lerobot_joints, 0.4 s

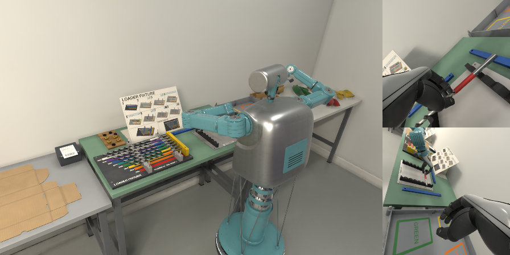R joints 108 95 -77 109 115 -78 -29, 399 -419 227, 1 0 -100, 71 71 1, 19, tips 15 30 125, 24 63 125, 7 64 126. L joints 85 19 -91 117 33 -96 95, 475 19 56, 11 0 -99, -99 0 -11, 6, tips 15 -36 124, 23 -57 126, 6 -57 125. Torso joints 271. Base. Camera -728 1110 970, 69 -52 -50, -57 -82 5
{"right_j1.pos": 108.2, "right_j2.pos": 94.9, "right_j3.pos": -77.3, "right_j4.pos": 108.7, "right_j5.pos": 114.5, "right_j6.pos": -78.0, "right_j7.pos": -28.7, "right_grip.pos": 19, "right_thumb_x.pos": 15.2, "right_thumb_y.pos": 29.8, "right_thumb_z.pos": 124.7, "right_index_x.pos": 23.9, "right_index_y.pos": 63.0, "right_index_z.pos": 125.0, "right_middle_x.pos": 6.8, "right_middle_y.pos": 63.7, "right_middle_z.pos": 125.6, "left_j1.pos": 84.9, "left_j2.pos": 19.5, "left_j3.pos": -91.0, "left_j4.pos": 117.3, "left_j5.pos": 32.6, "left_j6.pos": -96.0, "left_j7.pos": 94.8, "left_grip.pos": 6, "left_thumb_x.pos": 14.8, "left_thumb_y.pos": -36.2, "left_thumb_z.pos": 124.3, "left_index_x.pos": 23.5, "left_index_y.pos": -56.6, "left_index_z.pos": 125.8, "left_middle_x.pos": 6.5, "left_middle_y.pos": -57.3, "left_middle_z.pos": 125.3, "t1.pos": 270.7, "forward.pos": 0.0, "left.pos": 0.0, "turn_left.pos": 0.0}

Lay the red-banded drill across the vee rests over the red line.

{"right_j1.pos": 108.1, "right_j2.pos": 94.9, "right_j3.pos": -77.4, "right_j4.pos": 108.7, "right_j5.pos": 114.5, "right_j6.pos": -77.9, "right_j7.pos": -28.7, "right_grip.pos": 19, "right_thumb_x.pos": 15.1, "right_thumb_y.pos": 29.2, "right_thumb_z.pos": 124.7, "right_index_x.pos": 23.9, "right_index_y.pos": 63.2, "right_index_z.pos": 125.5, "right_middle_x.pos": 6.8, "right_middle_y.pos": 63.7, "right_middle_z.pos": 125.6, "left_j1.pos": 89.2, "left_j2.pos": 32.3, "left_j3.pos": -87.0, "left_j4.pos": 126.5, "left_j5.pos": 38.0, "left_j6.pos": -94.6, "left_j7.pos": 90.7, "left_grip.pos": 0, "left_thumb_x.pos": 17.1, "left_thumb_y.pos": -55.8, "left_thumb_z.pos": 117.0, "left_index_x.pos": 21.4, "left_index_y.pos": -45.6, "left_index_z.pos": 121.5, "left_middle_x.pos": 5.7, "left_middle_y.pos": -48.1, "left_middle_z.pos": 120.9, "t1.pos": 271.3, "forward.pos": 0.0, "left.pos": 0.0, "turn_left.pos": 0.0}
